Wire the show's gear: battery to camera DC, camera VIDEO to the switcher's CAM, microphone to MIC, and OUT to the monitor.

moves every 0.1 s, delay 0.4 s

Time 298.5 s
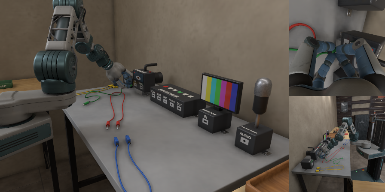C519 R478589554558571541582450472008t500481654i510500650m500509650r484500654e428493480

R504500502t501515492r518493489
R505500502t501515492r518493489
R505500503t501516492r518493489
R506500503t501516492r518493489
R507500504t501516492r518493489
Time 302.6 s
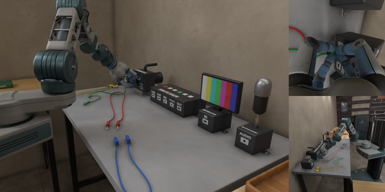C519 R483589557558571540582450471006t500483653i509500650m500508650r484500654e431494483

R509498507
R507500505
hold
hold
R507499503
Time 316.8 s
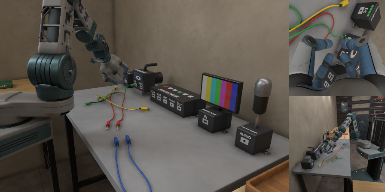C519 R467577539530575559586452518033t500474657i526500657m500526657r474500657e434482447

R500508525500487501500
R500505515500492500500
R500502505
R500499500
hold
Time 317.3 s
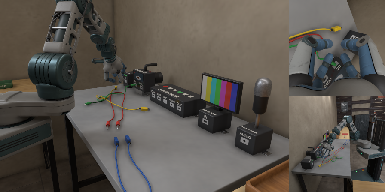C519 R463581558510577563578454544033t500473657i526500657m500526657r474500657e440490461

R501501501500500502500
R501504505500500508500
R503506510500500514500
R504508512499500517500
R504507512499499517500
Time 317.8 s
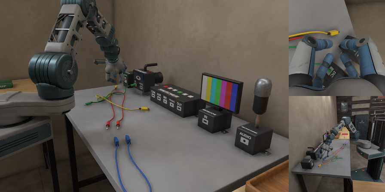C519 R462583562505577564574454549033t500473657i526500657m500526657r474500657e442492464

R504508513500499517500
R504510513500500518500
R504514515500500518500
R504518515500499516500
R503517510500499510500
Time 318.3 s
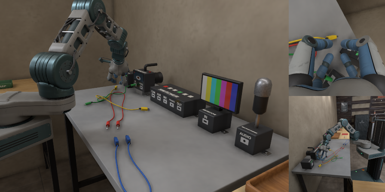C519 R463586567487577563583473550033t500473657i526500657m500526657r474500657e451498470

R502513503
R503508499501501501500
R503506499
R499504499502501501500
R495504499504502500500
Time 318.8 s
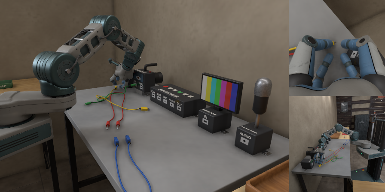C519 R464593574466571561586498551033t500473657i526500657m500526657r474500657e462513480

R492504499504503497500
R491504499504503493500r499500500
R491504500503502490500t500499501
R492502500504502489500
R491501499504502487500
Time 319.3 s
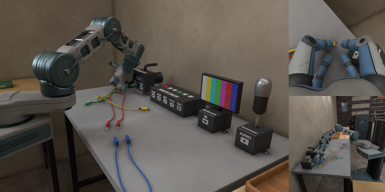C519 R463595574466569564587497549032t500475657i526500657m500526657r474500657e462513479

R491501499503502486500
R491502499503501485500
R492502500503501485500t500501499
R493502499504501485500r500500501
R493503499504501486500
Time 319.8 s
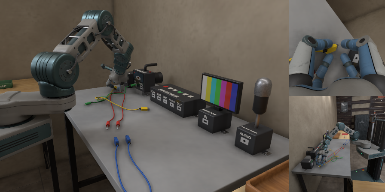C519 R459596574481568571587479545034t500473658i526500657m500526657r474500657e455507477

R494503499504501488500r500500501e485500501
R495503499503501491500i495500500m500494500e488501500
R497503499502501495500t500502499i497500499m500497499r503500499
R498504499t500507497i491500496m500490495r511500495
R499504499t500511495i486500492m500485492r518500491
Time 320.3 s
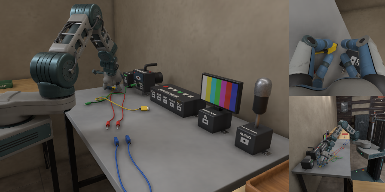C519 R455597574500565576579453541034t500473657i526500657m500526657r474500657e445502477

Rt500512495i485500492m500484492r520500491
Rm500490495r519500491
Ri495500498m500496498
hold
hold
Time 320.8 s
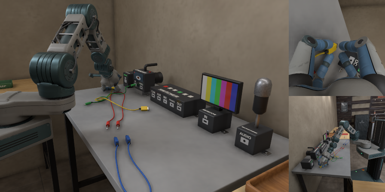C519 R454597574506562578574445538023t500475656i517500654m500517654r476500657e441502477

hold
R501498500t500514494i492500495m500492495r523500488
R501493499t500515493i490500494m500491494r525500487
R500483498t500513494i494500496m500494496r521500489
R499477496t500508497i501500501m500502501r513500494
R500484497t500506498i504500502m500505502r509500496
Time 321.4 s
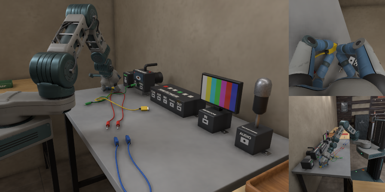C519 R454597574506562578574445538016t500475656i511500651m500510651r477500656e441502477

R500494499m500504502
R500500501
hold
R500498499
R498488491500505499500
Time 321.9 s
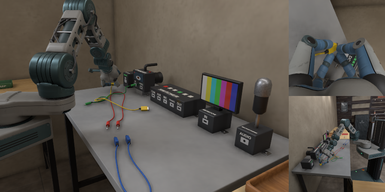C519 R454590572506562578575445538019t500474657i512500652m500512651r477500656e440498472

R496476481499511499500
R494465474499515500500t500508497i499500500m500499500r511500496
R495461470499517500500t500510496i496500498m500496498r514500494
R496460466499518499500t500512495i494500497m500494497r516500492
R498462463499518499500t500514494i492500496m500492496r519499491
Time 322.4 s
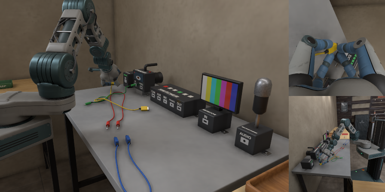C519 R454588571508563577575445536021t500474657i514500652m500514652r477500656e439496471

R501466460499517500500t500516493i492500495m500491495r521499489
R504470458499516500500t500517492i490500494m500490494r523499488
R507474455499515499500r522499488
R509477453499513499500r522499488
R511479452499512500500r522499488
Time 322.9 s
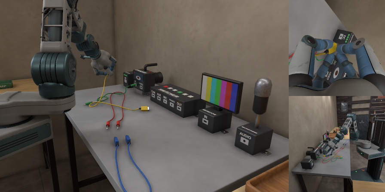C519 R452569554530563571582445514017t500474657i511500651m500511651r478500656e428482453

R512481452498512500500
R512482452498512500500
R512483452499512500500r522499488
R515488451499513500500r522499488e505501467
R519494452499513499500r522498488e502501472
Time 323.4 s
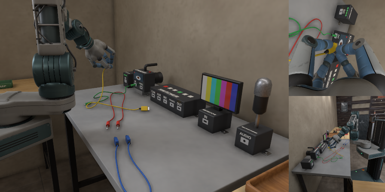C519 R457555530547564561583445494016t500474657i510500650m500510650r478500656e428478431

R522502453499513499500r522498488e497500476
R525510456499513500500r522498488e491499480
R527517459498513500500t500514494i494500497m500494497r519498491e487499486
R528521462499512500500t500509497i502500501m500502501r511498495e485499493
R529524464499512500500t500507497i505500502m500504502r508498496e485499497
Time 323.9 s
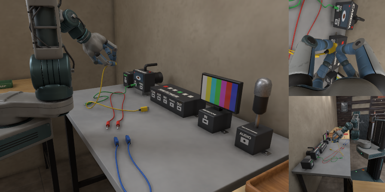C519 R465548504559564549580444477016t500474657i510500650m500510650r478500656e431478412

R529524463499511500500t500509497i503500501m500502501r509498496e487500502
R529525465499512500500t500511495i498500499m500498499r512498494e491502507
R530526466499513500500t500512494i494500497m500495497r516498492e497503513
R531528469499514500500t500514494i492500496m500493496r518497491e502506521
R532529472499515500500t500515493i491500495m500491495r521497489e508509528
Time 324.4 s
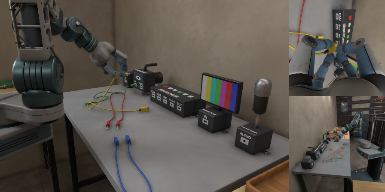C519 R480557483569565533572444460019t500474657i512500652m500512652r478500656e425477406

R532531476499517499500t500517492i490500494m500490494r523497488
R531532481499518499500r523497488
R531533486499519499500r522497488
R529534488499518499500r522497488
R521535492500513500500r522497488
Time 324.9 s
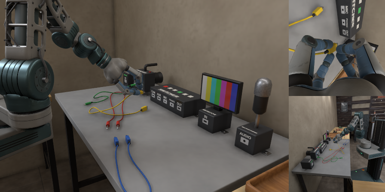C519 R497571465574565514561443445016t500475656i511500651m500510651r478500656e424480415

R512533495500508500500r522497488
R504524498r522497488
R501514501t500513495i493500496m500493496r517498492
R500506501t500504499i498500499m500498499r506499498
Rt500499500i501500500m500501500r499500500
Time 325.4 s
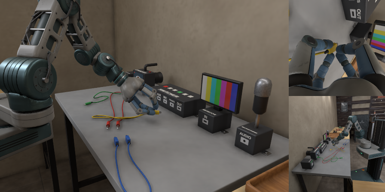C519 R512590457575565490541441430016t500475656i510500650m500509650r478500656e436491436

Rt500497500i503500500m500503500r497500500
Rt500495500i505500500m500505500r496500499
Rt500491500i513500503m500514503r494500499
R499501501t500489501i515500505m500516505r493500500
Rt500488502i514500505m500515505r494500501
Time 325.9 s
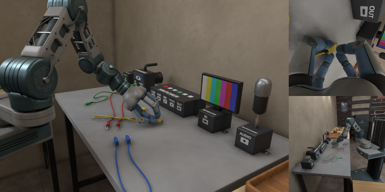C519 R513597456575564487538441429017t500474657i511500651m500511651r476500657e439496442

R499501501t500488503i510500504m500510504r497500501
R498496501t500488503m500506502
R496490502t500495502i501500500m500501500r502500499
R494478502t500505500i491500497m500491497r510500497
R493469501t500516495i482500492m500481492r519500492
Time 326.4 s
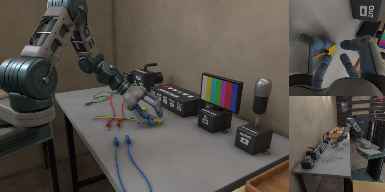C519 R513596456576564487538441428037t500470655i526500655m500526655r468500657e439496442

R495477500t500519493i476500489m500476489r524500489
R498491500t500497502i510500503m500510503r492500503
Ri517500507
hold
R499500500500499500500t500494501i510500503m500510503r490500503
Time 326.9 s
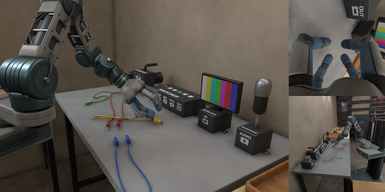C519 R511588456575565488539441429034t500470656i523500654m500523654r475500654e436490436

R496498503500492500500m500505501r495500501
R491496505500483501500i503500500
R487494507500476502500
R486493509500472502500
R485493510500470502500e487489456
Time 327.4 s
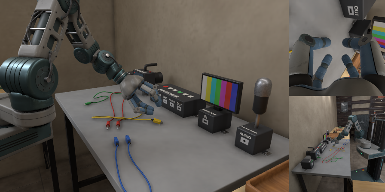C519 R510586456575565488539441429046t500467658i532500657m500532657r468500657e435489435

R485494510500470502500e486493455
R484494511500470502500e488494460
R483495514500470503500t500505500i495500500m500495500r505500500
R483495515500469503500
R482495515499469502500t500505500i495500500m500495500r505500500
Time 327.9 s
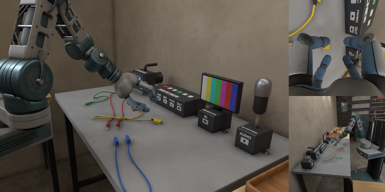C519 R504583461572567519566442452051t500465657i535500657m500535657r466500658e430483418

R482496515499469501500t500505500i495500500m500495500r505500500
R481497517499469502500t500501500i499500500m500499500r501500500
R481497518499469502500t500503499i494500498m500494498r506500498
R480498518499469502500t500502500i498500500m500497500r502500500
R479499519499469502500t500503500i496500499m500496499r505500499
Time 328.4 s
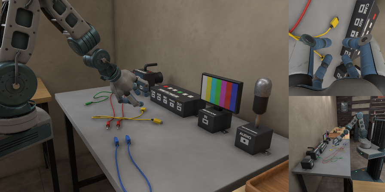C519 R494581469550570552583444495042t500470657i530500657m500531657r470500658e427480403

R480499519498469502500t500505498i493500497m500493497r507500497
R480500519498470501500t500499500i501500500m500501500r499500500
R480500519498470501500t500499500i502500501m500502501r497500501
R479500520498470501500t500498501e525514518
R479500521498470500500
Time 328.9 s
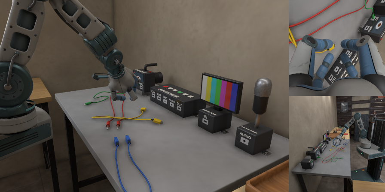C519 R482579479514572568574447541032t500474657i526500657m500525657r475500657e435483402

R479500520498470500500
R480500520498470500500
R480501521499470500500
R479501521499470499500
R478501521498470499500
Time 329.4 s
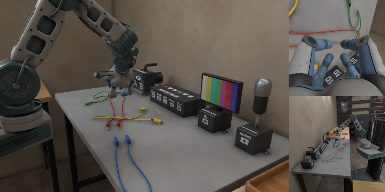C519 R470579489477575562541450576032t500474657i526500657m500526657r474500657e448488411

R478501521498470499500
R479502521498471499500
R480502521499471499500
R480502520499470498500
R480502519499470498500
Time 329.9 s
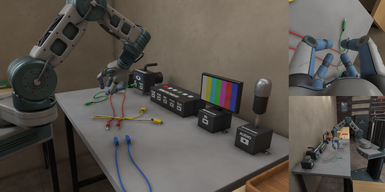C519 R458579498449577538494452588032t500474657i526500657m500526657r474500657e459495429

R481502519499471498500e499506555
R482503518499471498500e493501556
R482504517499470498500e488501555
R483504516499470498500e483501552
R484504515499471498500e478500549
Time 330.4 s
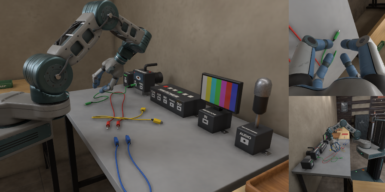C519 R447580508439579505447455572032t500474657i526500657m500526657r474500657e463502454

R484504514500471498500e475500543
R486503513500474498500e474500535
R489502510500479498500e477499526
R494501506500488499500
R498500502500496499500
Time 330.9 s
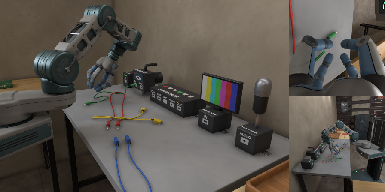C519 R438582516448581472416458534032t500474657i526500657m500526657r474500657e456503482

hold
hold
R498511489496500504500e505504500
R497522478492500508500e509508500
R497527475492500508500e511512498
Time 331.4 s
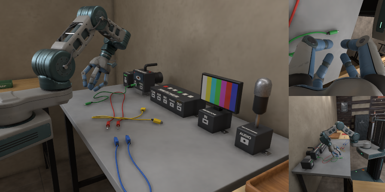C519 R434583520461582458409459507032t500474657i526500657m500526657r474500657e447503493

R497527479494500505500
R498520487497500503500
R499512496
R500507501t500502499i496500498m500496498r504500498
R501505501t500504500i496500500m500496500r504500500
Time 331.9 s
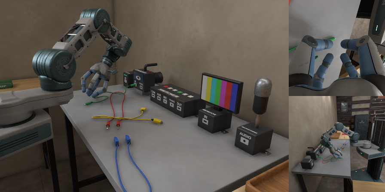C519 R433591512454574452412453510032t500474657i526500657m500526657r474500657e450506493

R502504501
R501503501t500500501i501500501m500501501r499500501
R500503501t500501500i497500499m500497499r502500499
Rt500503499i491500497m500491497r507500498
Rt500505498i488500495m500488495r509500496
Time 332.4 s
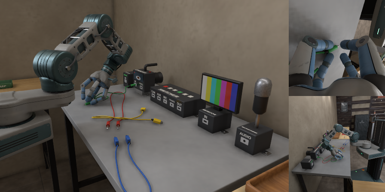C519 R432597509452572449414451512027t500477656i523500656m500523656r477500656e453511493

hold
Rt500504499r508500497
R499502500
R499503500
Ri499500500m500499500
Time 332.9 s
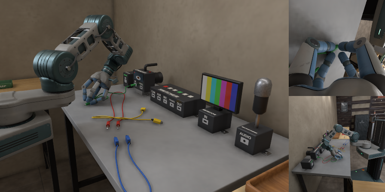C519 R433598509452572450414451512015t500482655i516500655m500516655r482500655e453511493

R499503500500500500500t500502499i500500501m500500501r505500498
Rt500501500i502500502m500502502r504500499
Rt500500501i503500502m500503502r502500500
Rt500499501m500503502r501500500
Rt500500501m500502501r502500500
R500503501t500503499i496500498m500496498r506500497
R500504501t500504498i494500497m500494496r508500496
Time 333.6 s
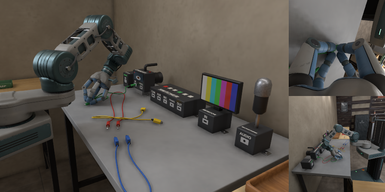C519 R433598509453572450413451511011t500483655i513500654m500513654r483500655e453511493

Rm500494497r509500496
hold
Rt500504499
hold
hold
R500501501
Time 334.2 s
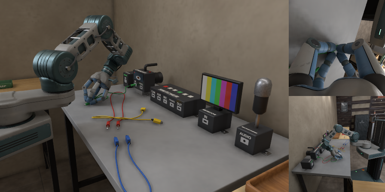C519 R433599510453572449414451511008t500484655i511500653m500511653r483500655e453512493

R500499501
R498498500502504497500
R496499500505508494500t500505498i497500499
R494499499508511491500t500503499i501500501m500501501r506500498
R492499500508512490500t500501500i504500502m500503502r503500500
R491499500508514491500i503500502
R492500501507515492500
R492500503505517494500t500502499
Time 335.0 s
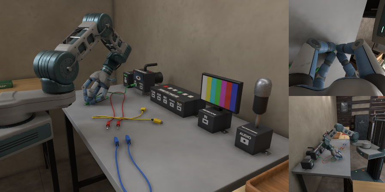C519 R432598510453576455412454515009t500483656i511500653m500511653r483500656e453509488

R491500505503518496500t500503499i499500500m500499500r504500498
R491500506501519498500
R491500506500519499500t500504499i497500499m500498499r506500497
R491500508500519499500t500504498i496500498m500497499r507500497
R492500509501519500500i498500499m500498499
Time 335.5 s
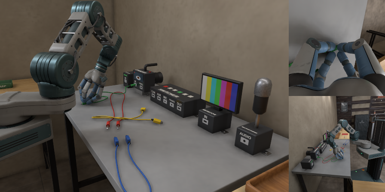C519 R428598511457587477412465533013t500482657i514500655m500514655r483500657e447499473

R492500509501519500500
R492500509500518500500r505500498
R492500511500518500500
R492500512500519501500
R492500512501519500500
